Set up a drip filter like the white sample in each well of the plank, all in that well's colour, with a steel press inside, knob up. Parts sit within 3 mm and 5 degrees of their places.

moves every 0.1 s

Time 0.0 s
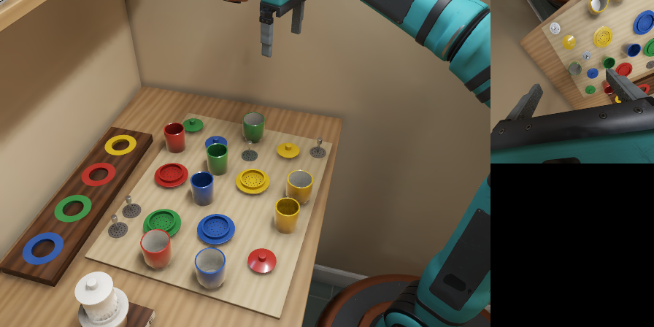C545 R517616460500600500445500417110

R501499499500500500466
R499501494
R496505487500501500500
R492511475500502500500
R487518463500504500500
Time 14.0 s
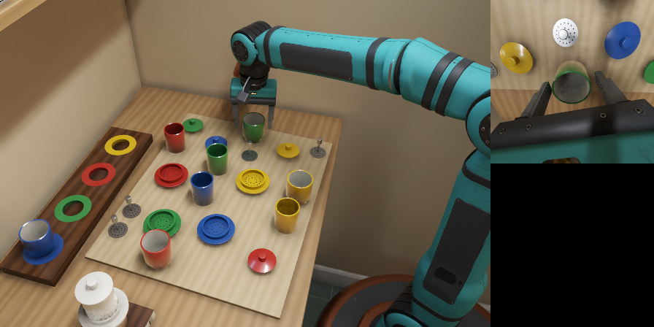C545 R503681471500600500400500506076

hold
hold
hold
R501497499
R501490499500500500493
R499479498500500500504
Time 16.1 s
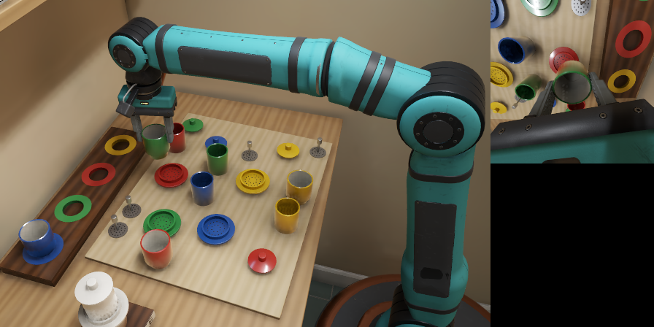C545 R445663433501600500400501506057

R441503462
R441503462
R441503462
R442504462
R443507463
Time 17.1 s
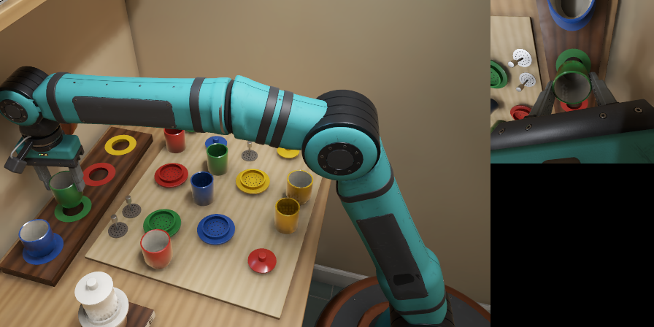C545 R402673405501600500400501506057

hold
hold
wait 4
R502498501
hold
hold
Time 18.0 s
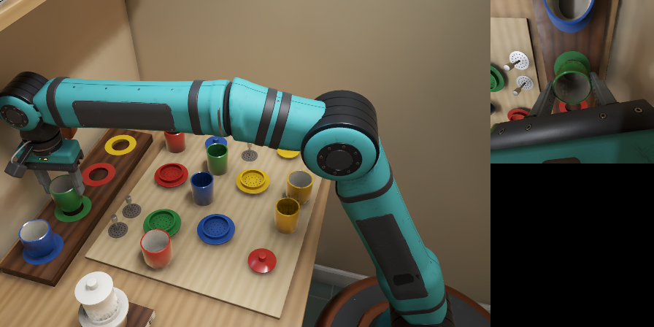C545 R402674405500600500400500506057

R502502501
R502506501
R502510501
R502511501
R501509501
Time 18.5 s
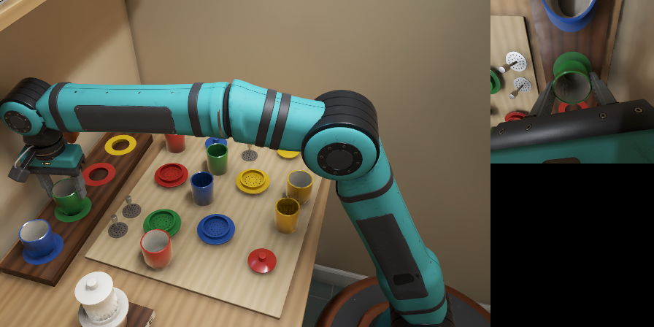C545 R402678405501600500400501506057

R501506501500500501519
hold
hold
R502499500500500500500
R502497500
R502490500
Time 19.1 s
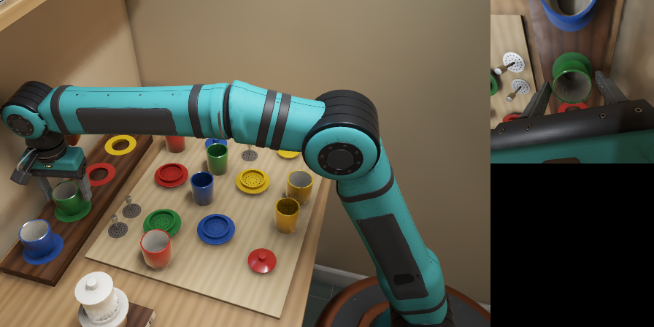C545 R402680405500600500400500506076

R502480500
R505469500
R511463501
R528466502
R546473504
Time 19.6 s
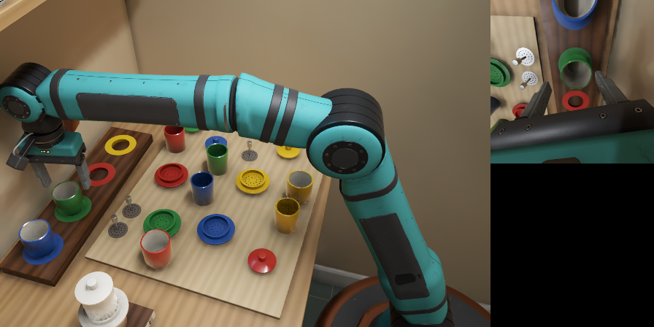C545 R405669406500600500400500506076

R561483505
R567490506
R568496506
R569498505
R569499505
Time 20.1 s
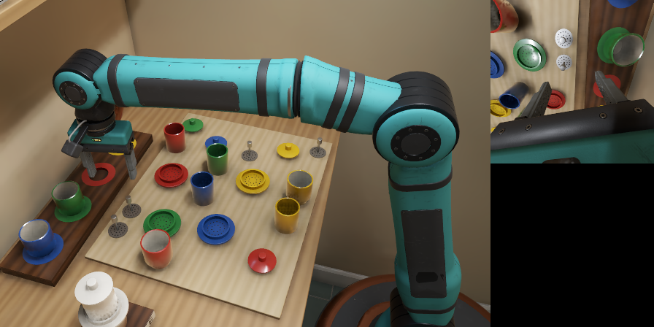C545 R432665408500600500400500506076

R570500505
R570500505
R569500505
R569500506
R569500506
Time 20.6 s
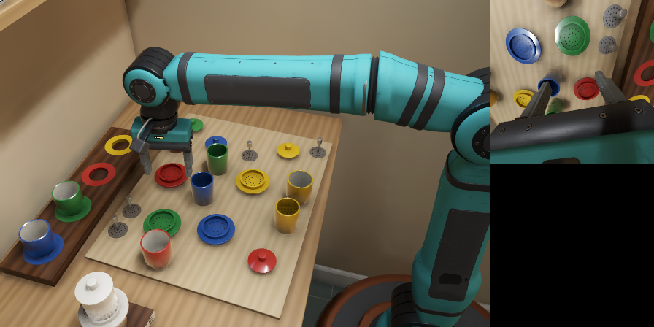C545 R461665411500600500400500506076

R569500505
R570500505
R569500505
R569501506
R569500505
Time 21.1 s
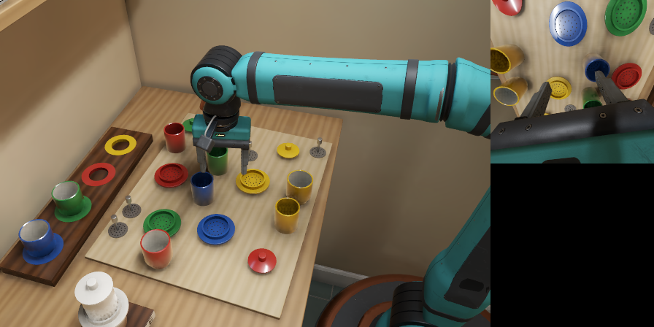C545 R490666414500600500400500506076

R569501505
R569501505
R567503505
R562506504
R555510503
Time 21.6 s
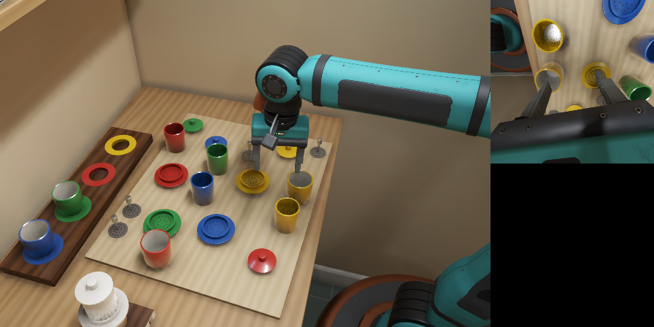C545 R518667416499600500400499506076

R540513502
R526514502
R512510501
hold
hold
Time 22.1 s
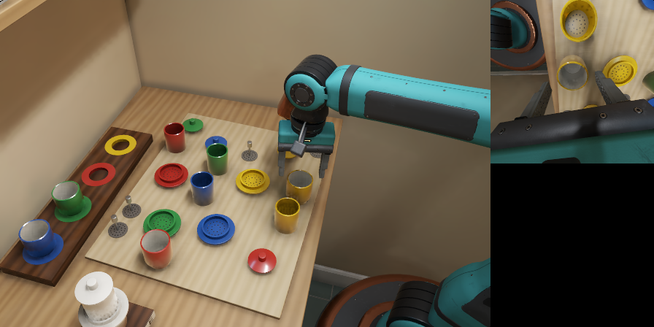C545 R529672417500600500400500506076

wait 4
R500500499
hold
hold
hold
R500506499
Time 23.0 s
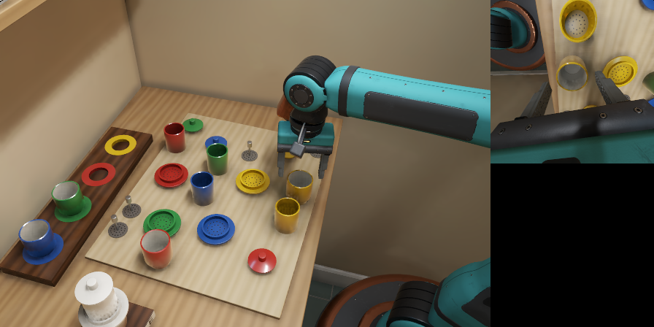C545 R529673417500600500400500506076

R500513498
R500519498
R501520499
R501516499
R501512500
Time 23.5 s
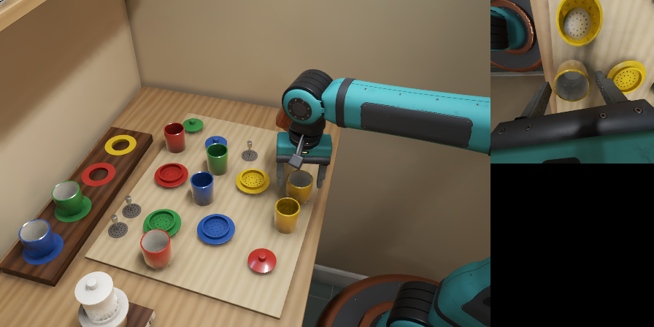C545 R529680417500600500400500506076

hold
R501502500
hold
R501499499500500500475
hold
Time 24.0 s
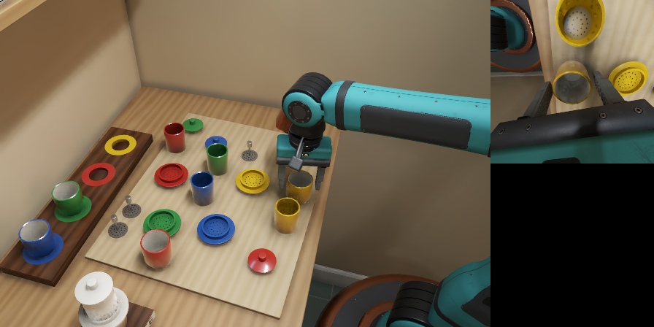C545 R529681417500600500400500506059

hold
hold
R501498499
R500490500500500500493
R499479500500500500504
R492462503
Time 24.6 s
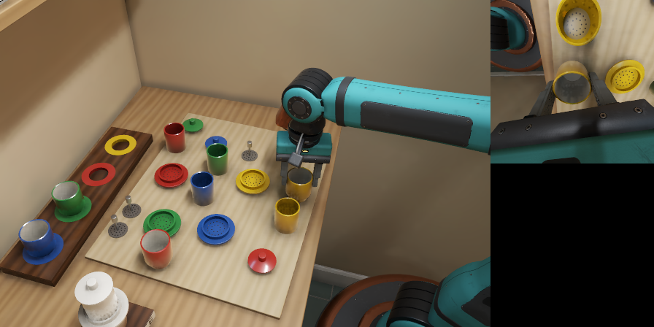C545 R528677417500600500400500506057

R482451507
R467451513
R453459518
R442474523
R436485525
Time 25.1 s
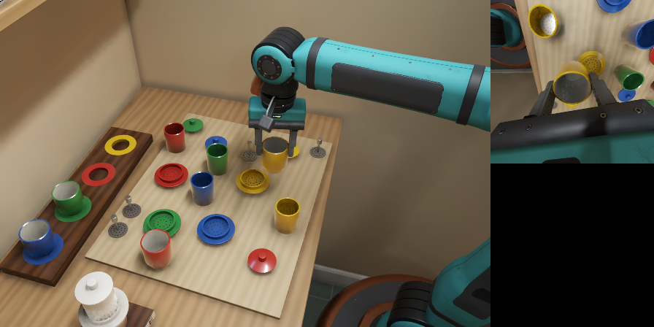C545 R511661423501600500400501506057

R434494526
R434498525
R435500525
R435501525
R434501526
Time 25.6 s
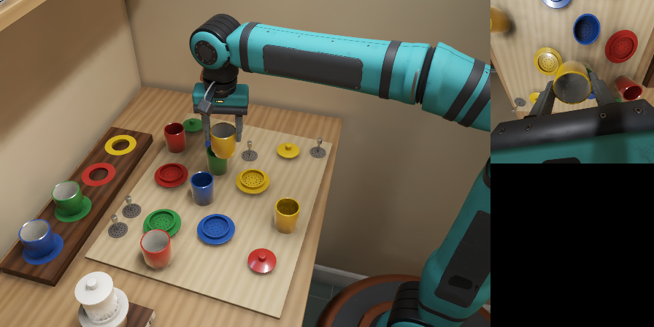C545 R483660434501600500400501506057

R434501526
R434500526
R435500526
R435500526
R435501526
